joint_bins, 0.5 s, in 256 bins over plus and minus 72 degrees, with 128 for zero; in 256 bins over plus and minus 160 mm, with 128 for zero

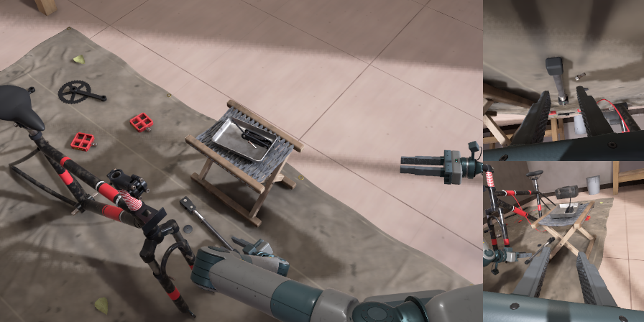R joints 45 47 -57 101 -65 31 -36, 650 -87 356, 33 91 -26, 85 -41 -33, 45. L joints 59 50 -123 98 -3 -78 -39, 570 490 56, 65 52 -55, -62 78 -1, 44. Torso joints 111. Camera -166 537 1596, 58 -7 -81, -11 -99 1

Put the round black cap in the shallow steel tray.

128 128 128 128 128 128 128 89 143 130 132 95 188 170 91 87 128
